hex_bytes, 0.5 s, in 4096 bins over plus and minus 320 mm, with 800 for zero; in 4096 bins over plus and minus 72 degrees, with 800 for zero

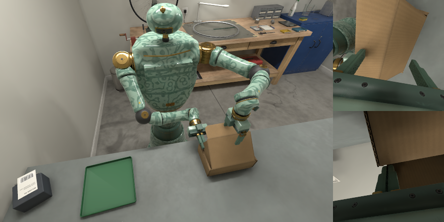R 178 723 439, 21 15 -97, 98 4 21, 2. L 295 615 445, 1 100 0, 20 0 -98, 101. Base. Camera 824, -2 72 70, 100 3 0

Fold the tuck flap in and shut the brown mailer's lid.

800800800800800800FEC80182A91887680A801167800800800
